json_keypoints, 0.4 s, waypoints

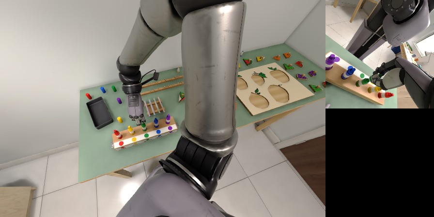R 302 -164 147, -3 1 -100, -73 68 3, 5, tips 13 29 104, 20 46 106, 4 47 105, -8 36 47. Base. Head -48 58. Camera 96 -53 579, 35 -39 -85, -75 -66 0
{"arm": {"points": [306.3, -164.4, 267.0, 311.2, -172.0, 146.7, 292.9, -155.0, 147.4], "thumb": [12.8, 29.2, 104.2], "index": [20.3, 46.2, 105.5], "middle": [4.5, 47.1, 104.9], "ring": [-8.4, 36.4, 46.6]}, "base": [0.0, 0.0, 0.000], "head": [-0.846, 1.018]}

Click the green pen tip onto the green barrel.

{"arm": {"points": [311.9, -160.8, 259.6, 310.9, -168.4, 139.4, 296.3, -154.8, 140.3], "thumb": [13.8, 39.3, 101.1], "index": [19.2, 40.2, 103.2], "middle": [4.4, 42.4, 102.9], "ring": [-8.4, 35.6, 47.2]}, "base": [-0.1, -0.1, 0.000], "head": [-0.844, 1.017]}
